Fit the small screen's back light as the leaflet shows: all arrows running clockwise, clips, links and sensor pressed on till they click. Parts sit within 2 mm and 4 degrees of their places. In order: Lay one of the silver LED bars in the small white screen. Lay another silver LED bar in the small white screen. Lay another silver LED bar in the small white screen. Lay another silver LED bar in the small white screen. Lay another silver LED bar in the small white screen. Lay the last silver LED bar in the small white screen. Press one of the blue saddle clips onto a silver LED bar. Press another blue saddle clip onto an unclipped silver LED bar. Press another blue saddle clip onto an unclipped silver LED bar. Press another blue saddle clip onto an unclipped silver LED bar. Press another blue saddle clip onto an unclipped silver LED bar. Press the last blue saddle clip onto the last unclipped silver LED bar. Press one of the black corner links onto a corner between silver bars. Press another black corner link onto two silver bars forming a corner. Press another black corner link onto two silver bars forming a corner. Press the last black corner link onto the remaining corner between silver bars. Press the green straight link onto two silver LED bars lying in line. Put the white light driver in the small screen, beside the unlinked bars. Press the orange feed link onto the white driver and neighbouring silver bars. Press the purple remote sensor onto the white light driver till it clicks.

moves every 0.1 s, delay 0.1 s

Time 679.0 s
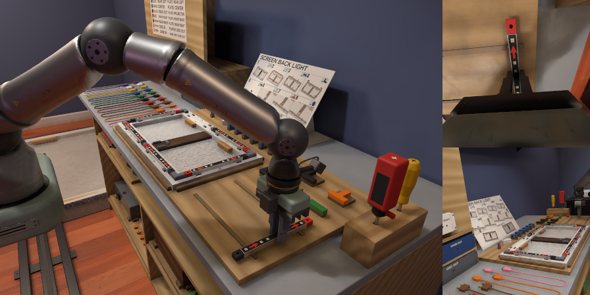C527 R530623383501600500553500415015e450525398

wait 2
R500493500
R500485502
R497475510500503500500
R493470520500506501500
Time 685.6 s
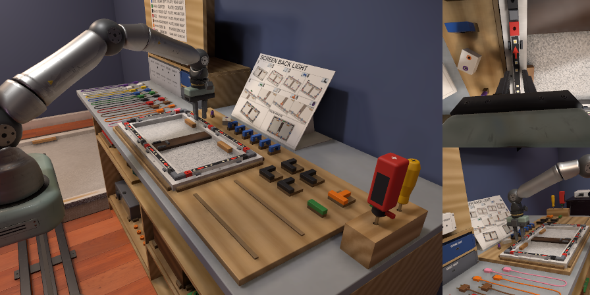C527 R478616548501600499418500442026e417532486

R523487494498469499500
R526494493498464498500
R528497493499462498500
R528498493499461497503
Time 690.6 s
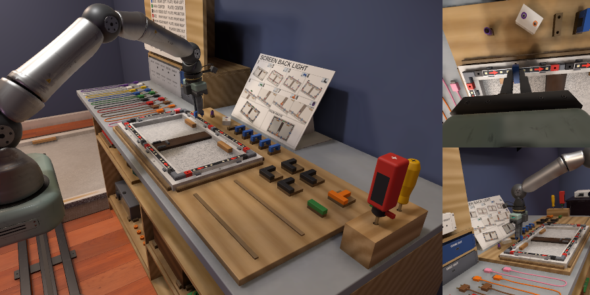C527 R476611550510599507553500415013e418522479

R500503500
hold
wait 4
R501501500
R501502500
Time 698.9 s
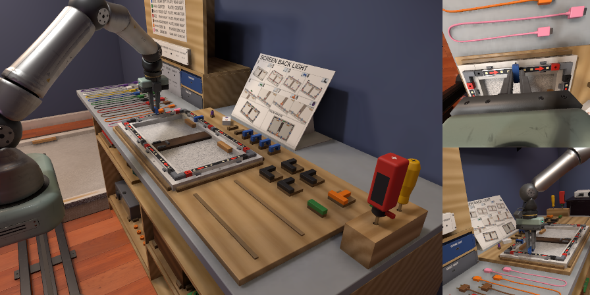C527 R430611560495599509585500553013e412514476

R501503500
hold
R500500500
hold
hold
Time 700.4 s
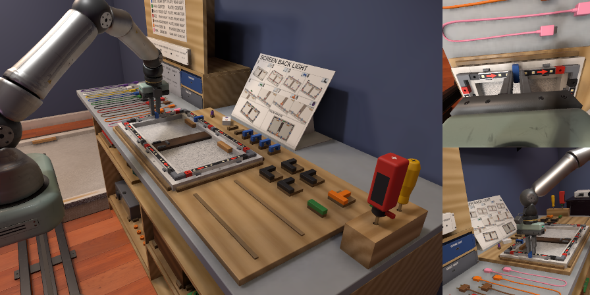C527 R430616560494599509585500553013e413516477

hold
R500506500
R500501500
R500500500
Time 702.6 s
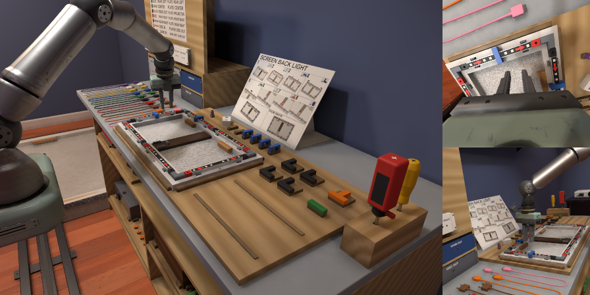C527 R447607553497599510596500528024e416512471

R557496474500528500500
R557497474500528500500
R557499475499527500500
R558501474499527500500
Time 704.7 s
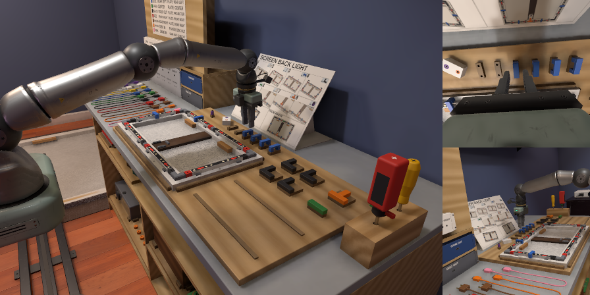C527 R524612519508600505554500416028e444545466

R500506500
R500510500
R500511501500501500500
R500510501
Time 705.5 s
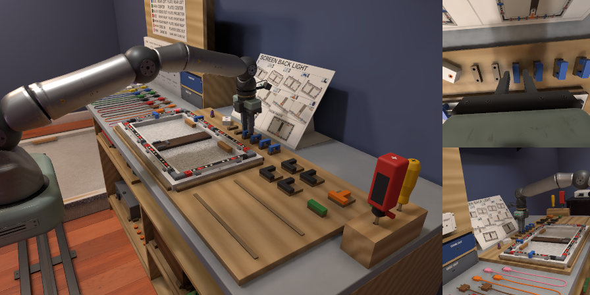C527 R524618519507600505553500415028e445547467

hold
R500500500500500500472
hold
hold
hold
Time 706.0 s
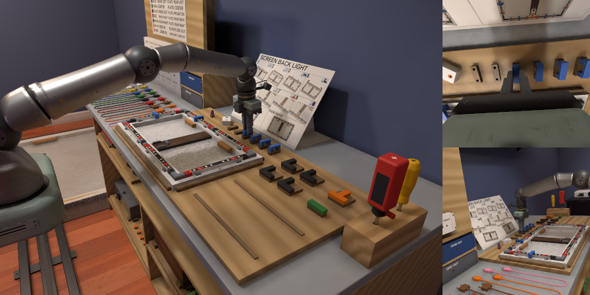C527 R524619519508600505553500415013e445547467

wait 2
R500493500
R499486500
R492475500
R482468500
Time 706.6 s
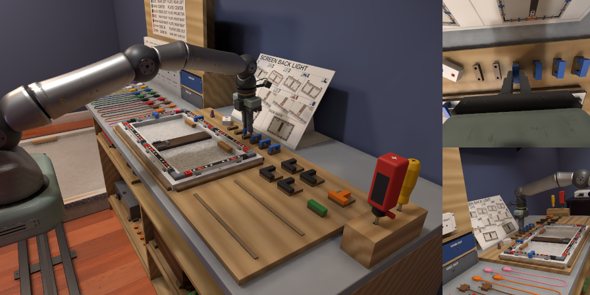C527 R523616519508600505553500415013e445546466

R466470499
R453481498
R443488498
R438491497
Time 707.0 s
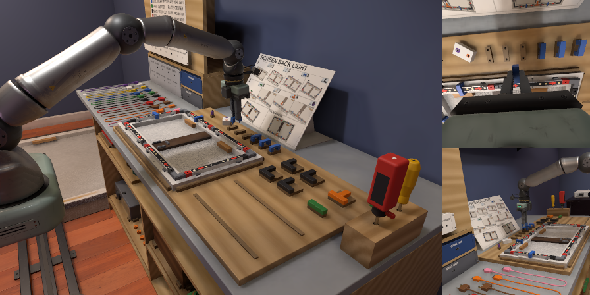C527 R510604519508600505553500415013e434524464

R436494497
R435497497
R436499497
R436500498
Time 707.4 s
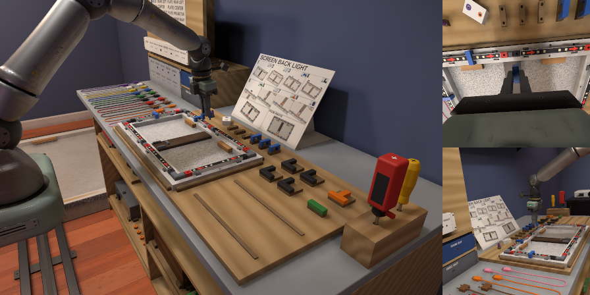C527 R482601517508600505553500415013e417504460

R436501498
R436503497
R437504497
R439506498
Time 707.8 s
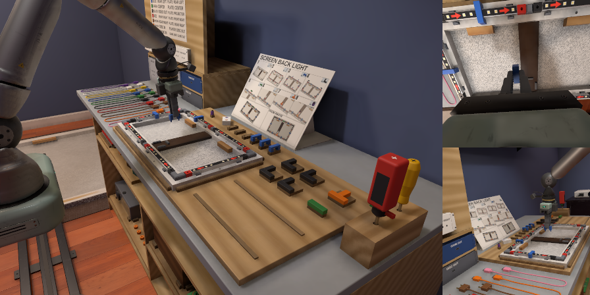C527 R454602516508600505553500416013e401493455

R444507498
R450507498
R460509498
R471511499
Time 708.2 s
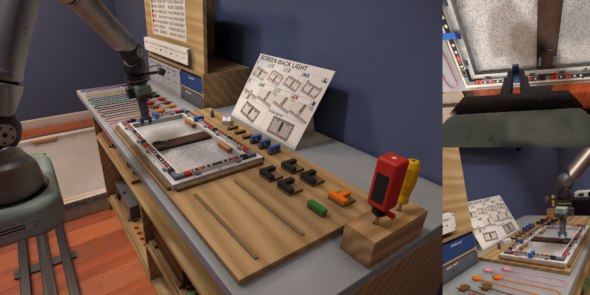C527 R429605515508600505553500415013e390488452

R483513500
R491514500
R497512500
R499509500
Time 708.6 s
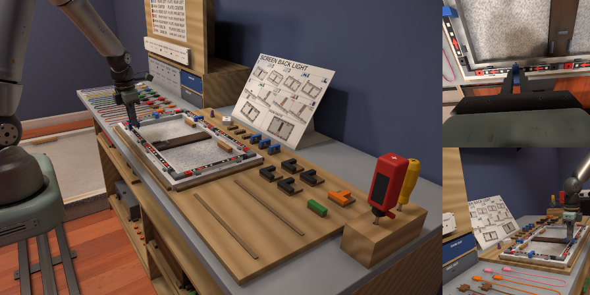C527 R420610515508600505553500415013e388488454

R500505500
R500503500
hold
hold
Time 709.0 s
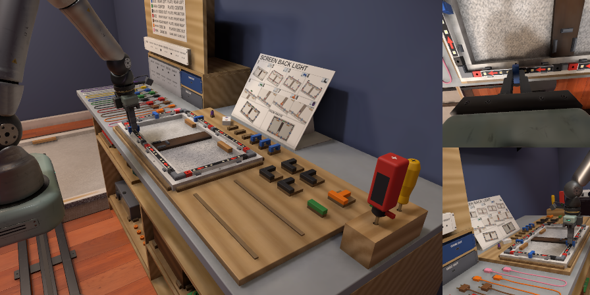C527 R420613514507600505553500415013e388489455

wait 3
R501501500
R502502500
R501504500
R500505500
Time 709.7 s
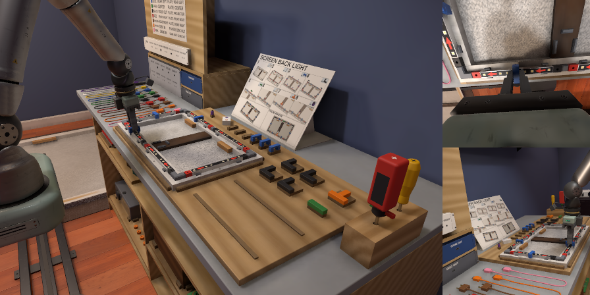C527 R420614514507600505553500415013e389489456

R500507500
R500508500
R500508500
R500507500
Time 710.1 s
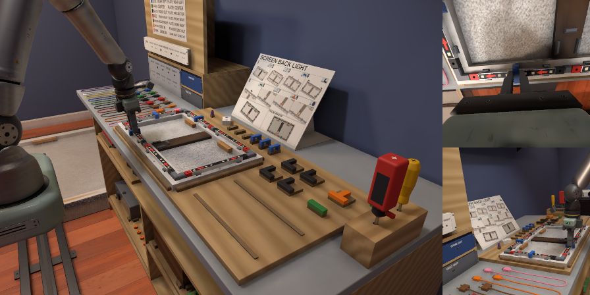C527 R420616515508600505553500415013e389490457

R500509500
hold
R500505500
R500501500
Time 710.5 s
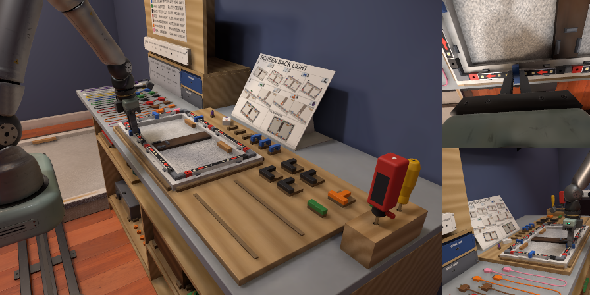C527 R420616515508600505553500415013e389490458

R500500500
hold
hold
R500500500500500500511
hold
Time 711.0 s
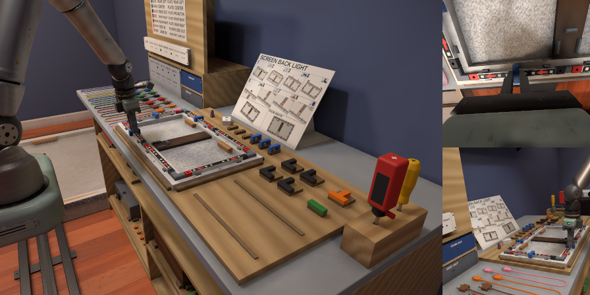C527 R420616515508600505553500415015e389490457

hold
hold
R502496500
R506489500
R516483499
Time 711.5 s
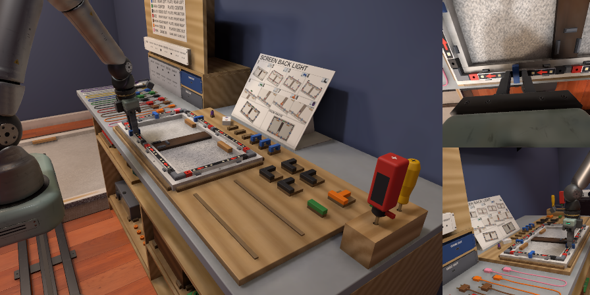C527 R420616515508600505553500415024e389490457

R531481498
R546483497
R558488496
R564493496500500500504
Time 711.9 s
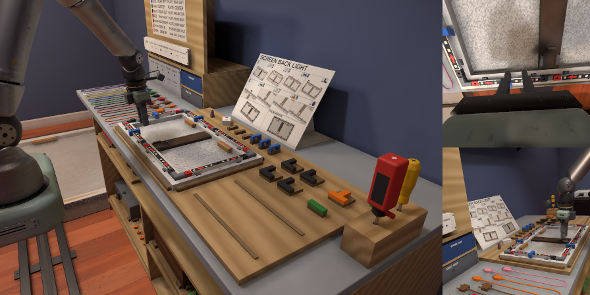C527 R433608514508600505553500415024e393490454

R566495496
R565496496
R566497495
R566499495
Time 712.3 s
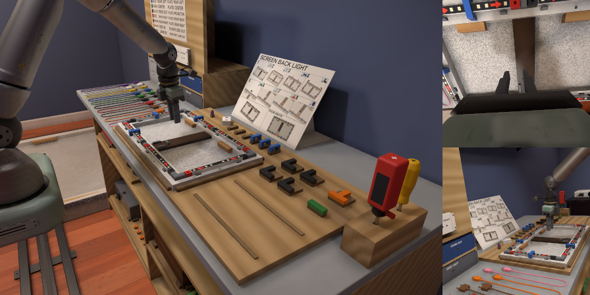C527 R462605512507600505554500416028e406495455

R566501496
R565502496
R566504496
R566506496
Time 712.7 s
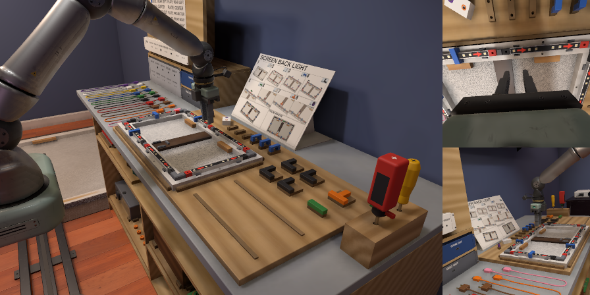C527 R491605511507600505554500416028e423507458

R564507496
R558508497500499499500
R550509498
R538510498
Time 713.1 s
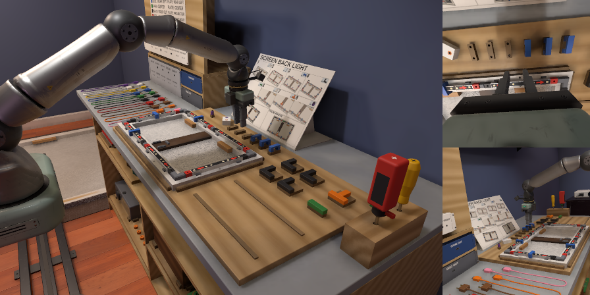C527 R519608509507600504554500416028e440528460

R523509499
R512506500
R505503501
hold
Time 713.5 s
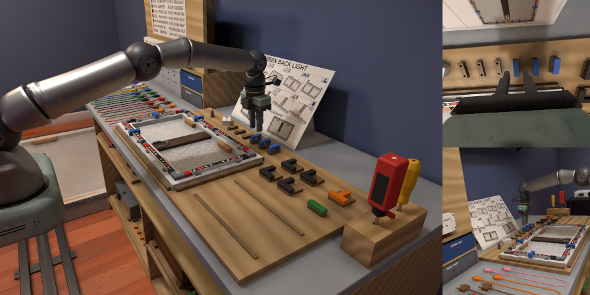C527 R530612508507600504554500416028e448545461

hold
hold
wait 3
R499504500
R499507500
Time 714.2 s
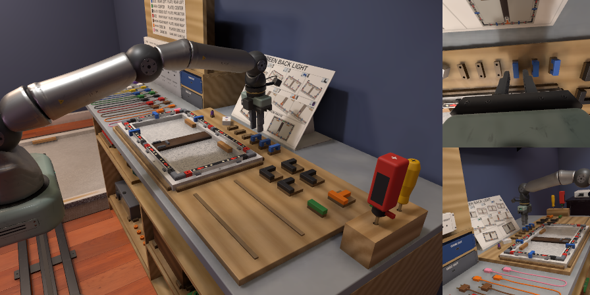C527 R530612508508600505554500416028e448545461

R500509501500501500500
R500510501
R500510500
R500509500
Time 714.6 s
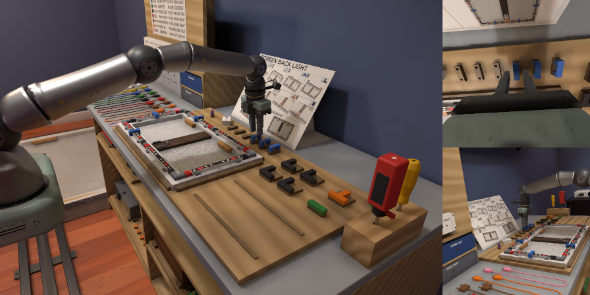C527 R530616509508600504554500416028e448546461

R500506500
hold
R500500500
R500500500500500501472
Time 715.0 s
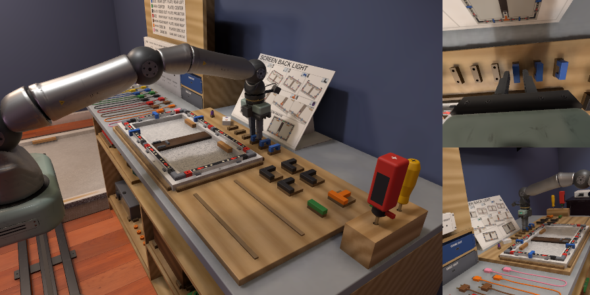C527 R530618509508600504554500416028e448547461

hold
R500500500
hold
hold
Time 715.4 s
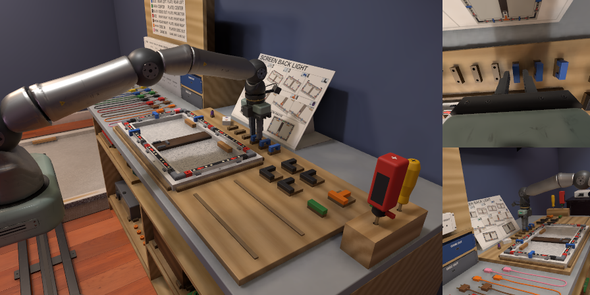C527 R530618509507600504554500416028e448548461

hold
hold
hold
R500494500
R498485499
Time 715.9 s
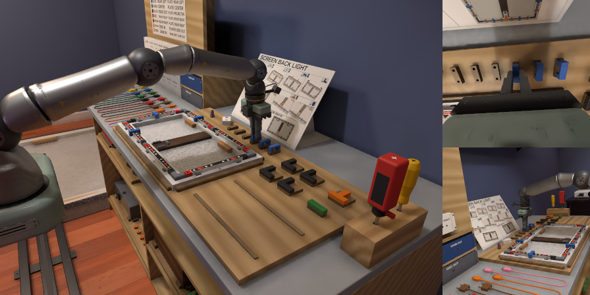C527 R530618509507600504554500416013e448548461

R490474497
R480468494
R468474490
R460487487
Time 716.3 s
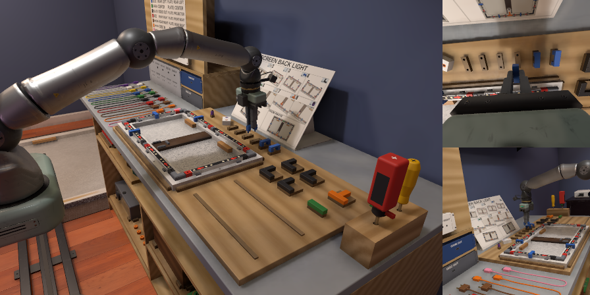C527 R524607507507600505554500416013e444535459

R461499487
R467506489
R478513493
R488515497
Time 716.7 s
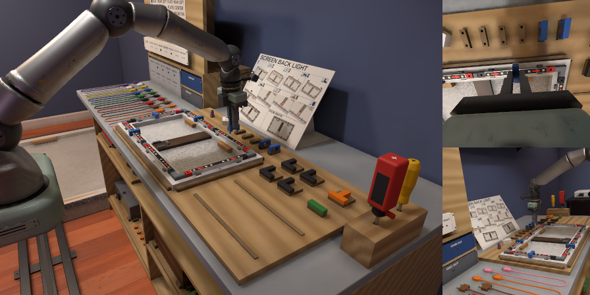C527 R508607502507600505554500416013e433515455

R495514499
R498510500
R500506500
hold
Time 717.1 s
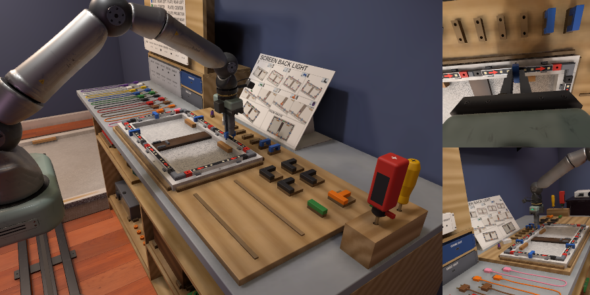C527 R506613501507600504554500416013e433515455

hold
R500500500
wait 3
R501501500
R501502500500501500500
R500504500
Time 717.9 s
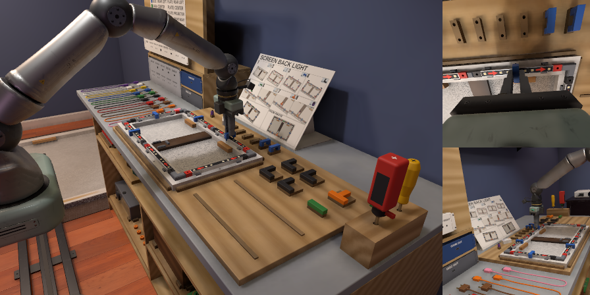C527 R507613501507600504553500415013e433515455

R500505500
R500507500
R500509500
R500509500
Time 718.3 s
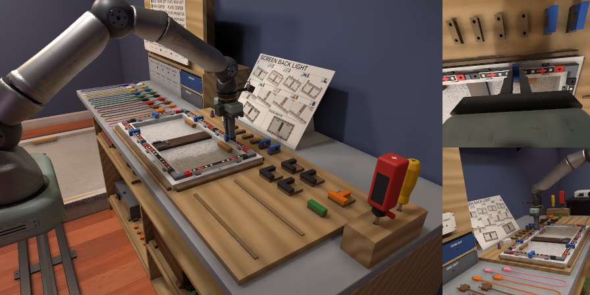C527 R507616501507600504553500415013e434516456

R500509500
R500511500
hold
R500506500
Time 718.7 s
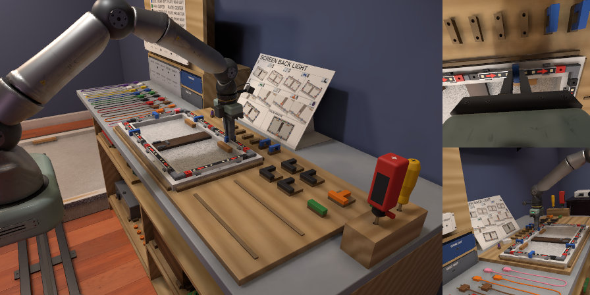C527 R507616501507600504553500415013e434517456

R500501500
R500500500
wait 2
R500500500500500500511
hold
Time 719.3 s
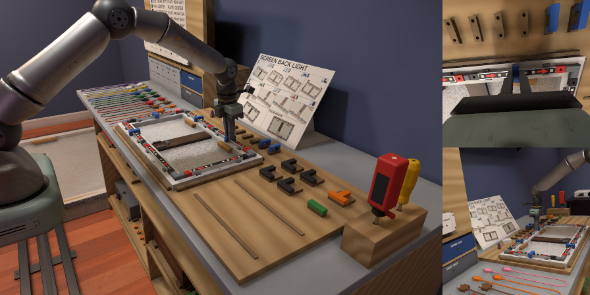C527 R507616501507600504553500415013e434517456

hold
hold
R502496500
R505490499
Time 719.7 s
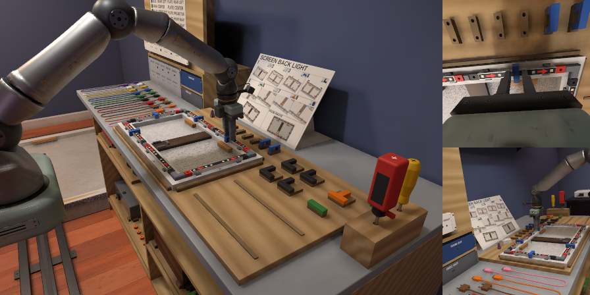C527 R507616501507600504553500415024e434517456

R514486498
R525485497501499499500
R537489496
R546494495
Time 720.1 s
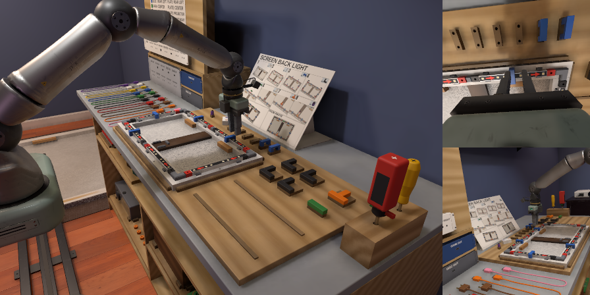C527 R513611500507600505553500415024e436519455

R547501495500499499504
R541504496
R529505497
R518507498501500499500
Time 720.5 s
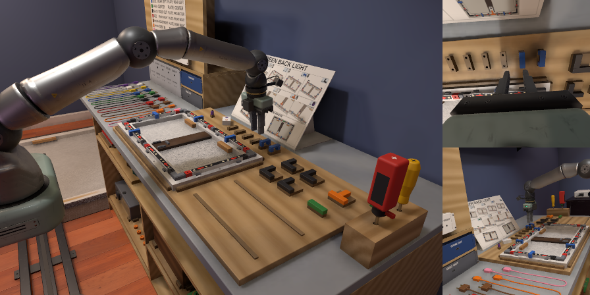C527 R532610498508600505554500416028e448537455

R509505499
R503503500
hold
hold
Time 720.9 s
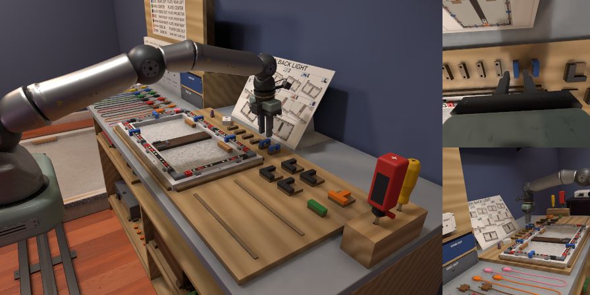C527 R537612498509599506554500416028e451545455

hold
hold
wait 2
R500503500
R500506500
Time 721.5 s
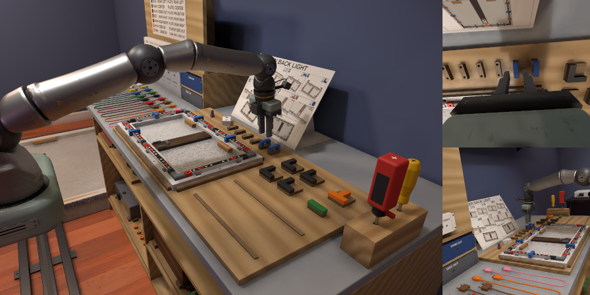C527 R537612498509599506554500416028e451544455

R500510500
R500511501500501500500
R501511501
R500509500
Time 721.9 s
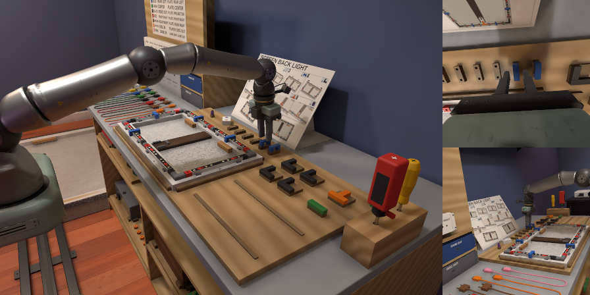C527 R537616498509599506554500416028e451546455

R500505500
R500502500
hold
hold
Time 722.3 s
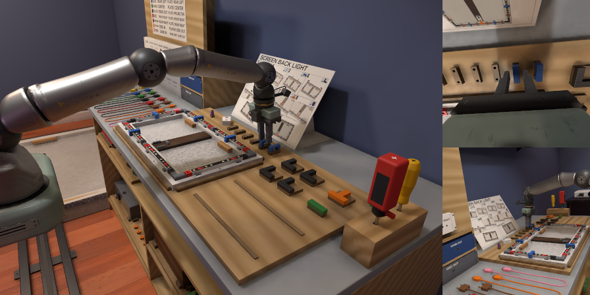C527 R537619498509599506554500416028e451547455

R500500500500500500472
hold
hold
hold
hold
